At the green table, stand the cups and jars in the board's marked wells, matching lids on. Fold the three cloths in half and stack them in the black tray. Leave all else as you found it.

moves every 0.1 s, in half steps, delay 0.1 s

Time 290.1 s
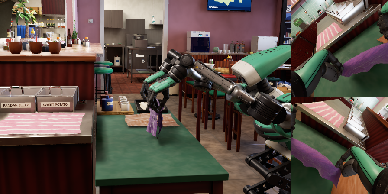C511 R510575618498600492400498495000t511550616i520536619m504564623r488545620l473586610e581563687 L514576572497600508600503506000t512463621i520459622m504451623r488453622l472412609e610568543

hold
R500500500r501499500
Rr501498499
hold
Rr500499500
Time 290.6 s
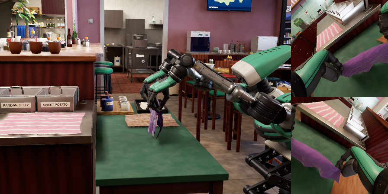C511 R510575618498600492400498495000t511550616i520536619m504564623r488544620l473586610e581563687 L514576572497600508600502506000t512463621i520459622m504451623r488453622l472412609e610568543

hold
hold
hold
hold
hold
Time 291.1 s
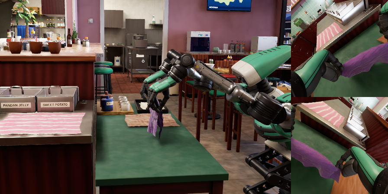C511 R510575618498600492400498495000t511550616i520536619m504564623r489543620l473586610e581563687 L514576572497600508600503506000t512463621i520459622m504451623r488453622l472412609e610568543

hold
hold
hold
hold
hold
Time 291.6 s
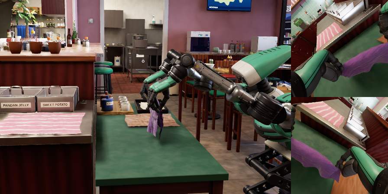C511 R510575618498600492400498495000t511550616i520536619m504564623r489543620l473586610e581563687 L514576572497600508600502506000t512463621i520459622m504451623r488453622l472412609e610568543

hold
hold
hold
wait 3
R504492509500500502500 L502492509500500502500
R507484516 L507484516e504488501
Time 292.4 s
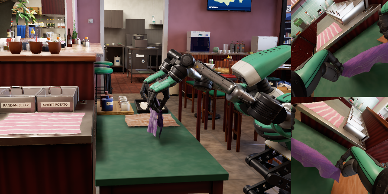C511 R510575618498600492400498495000t511550616i520536619m504564623r489543620l473586610e581563687 L514576572497600508600502506000t512463621i520459622m504451623r488453622l472412609e610568543

R510480521500500502500 L510478521500500502500
R510480521500498502500 L510476519500500502500
R510480521499498504500 L508478518499500504500
R509482523e500488529 L509480523
R514486536500500502500 L514488538
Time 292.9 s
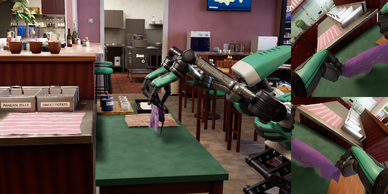C511 R512571622496600492400495494000t511550616i520536619m504564623r489543620l473586610e580562693 L515572576495600507600505506000t512463621i520459622m504451623r488453622l472412609e611566544

R519492552500502502500 L518492554500502502500
R522500563501502502500 L521498562499502504500
R522500565501500504500 L521500562501500504500
R522498563 L521500560501500504500
R523498561500500502500 L521498560
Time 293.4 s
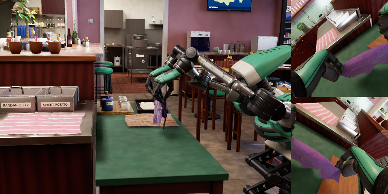C511 R516569635493599492400492495000t511550616i520536619m504564623r489543620l473586610e580563708 L519570589492599507600508505000t512463621i520459622m504451623r488453622l472412609e610565545

R523498561500500502500 L521498562500500502500e495488513
R522498563500500502500 L521498562499500504500
R522498563501500502500e517506561 L521498562
R523498561501500502500 L521498560501502504500
R523498561501500504500 L521498562
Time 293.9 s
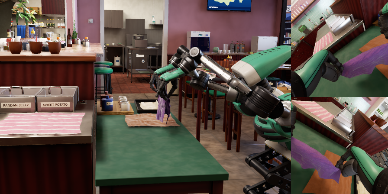C511 R522569650490599491401490495000t511550616i520536619m504564623r489543620l473586610e582567724 L524570604489599507599511505000t512463621i520459622m504451623r488453622l472412609e608563548

R522498563 L521498560499500504500
R521498562500502502500 L521498562499500504500
R521498562500502502500 L521498562e491488522
R523498561499500504500 L521498562501502502500e490484526
R522498563 L521498562
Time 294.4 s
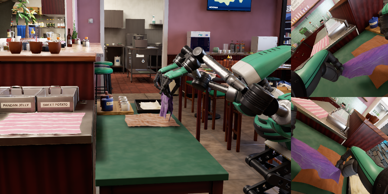C511 R527569666487599491401487496000t511550616i520536619m504564623r489543620l473586610e588570738 L529570620486599507599514505000t512463621i520459622m504451623r488453622l472412609e605561553

R522498563501500502500 L521498562499500504500
R522498563501500502500 L521498562499500504500
R523498561501500504500e540510548 L521498560499500504500
R521498558e541508544 L520498556
R514498538 L514498538501500502500
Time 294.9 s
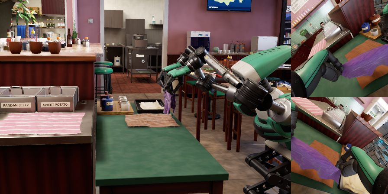C511 R532569682484598491401483496000t511550616i520536619m504564623r489543620l473586610e597574751 L534570635483598507599516504000t512463621i520459622m504451623r488453622l472412609e602557561

hold
hold
hold
hold
hold
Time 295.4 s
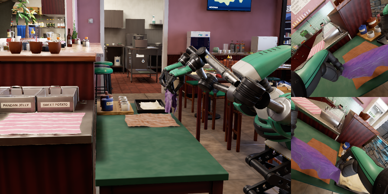C511 R534569686483598492402483496000t511550616i520536619m504564623r489543620l473586610e600574754 L536570640483598507598517504000t512463621i520459622m504451623r488453622l472412609e601556564

hold
R502498500
hold
hold
hold
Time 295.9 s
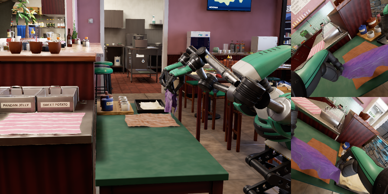C511 R534569686484598492402483496000t511550616i520536619m504564623r489543620l473586610e600574754 L536570640483598507598517504000t512463621i520459622m504451623r488453622l472412609e601556564

hold
hold
hold
B500496500
B500487500
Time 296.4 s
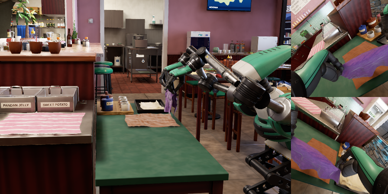C511 R534569686483598492402483496000t511550616i520536619m504564623r489543620l473586610e600574754 L536570640483598507598517504000t512463621i520459622m504451623r488453622l472412609e601556564

L501498502 B500474500
B500462500
L500498508 B500452500
B500445500
B500439500
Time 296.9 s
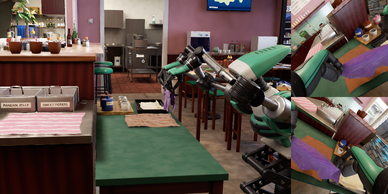C511 R532569700483598492402483496000t511550616i520536619m504564623r489543620l473586610e598574768 L534570654482598508598517504000t512463621i520459622m504451623r488453622l472412609e600556578

B500434500
B500431500
B499430500
B499432500
B500437500
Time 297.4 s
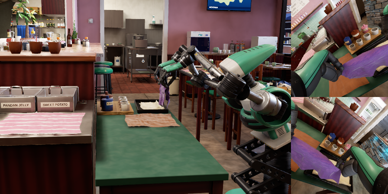C511 R528569734484598492402483496000t511550616i520536619m504564623r489543620l473586610e595574801 L530570687483598507598517504000t512463621i520459622m504451623r488453622l472412609e596556611

B500443500
B500451500
B500460500
B500471500
B500483500
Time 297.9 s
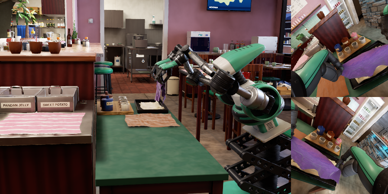C511 R525569761484598491402483496000t511550616i520536619m504564623r489543620l473586610e591574829 L527570715483598507598517504000t512463621i520459622m504451623r488453622l472412609e593556638

hold
hold
hold
hold
hold
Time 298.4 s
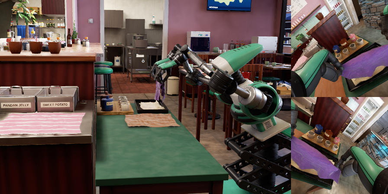C511 R525569764483598492402483496000t511550616i520536619m504564623r489543620l473586610e591574833 L527569718482598507598517504000t512463621i520459622m504451623r488453622l472412609e592556642

hold
hold
hold
hold
R508508500 L510508500
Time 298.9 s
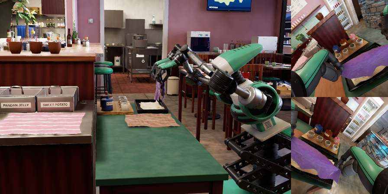C511 R525569765483598492402483496000t511550616i520536619m504564623r489543620l473586610e591574833 L527570719483598507598517504000t512463621i520459622m504451623r488453622l472412609e592556643

R516516500 L518518500
R522522501500500498500 L523524499500500498500
R522522501 L523524499
R523522499 L523524499
R521520499 L520524501500500498500
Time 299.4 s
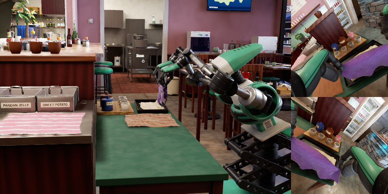C511 R529574765484598492401484496000t511550616i520536619m504564623r489543620l473586610e593576835 L531574719483598508599517504000t512463621i520459622m504451623r488453622l472412609e592558640

R512520501500500498500 L512524501
R504522501 L504522499499500496500
R500524500499500496500 L500522500
R498522500 L498522500
R488516499 L488518499500500498500
